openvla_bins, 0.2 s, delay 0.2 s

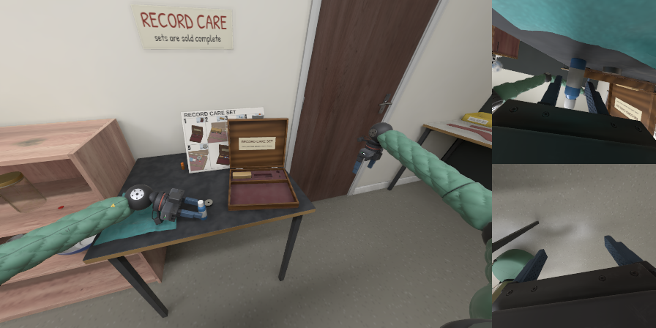R 628 24 881, 0 83 56, 91 -23 34, 110. L -173 171 617, 93 27 24, -5 -56 83, 45. Base. Camera 535, 0 -83 -56

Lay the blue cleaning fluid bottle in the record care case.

128 128 128 128 128 128 255 128 128 128 128 128 128 55 128 128 128
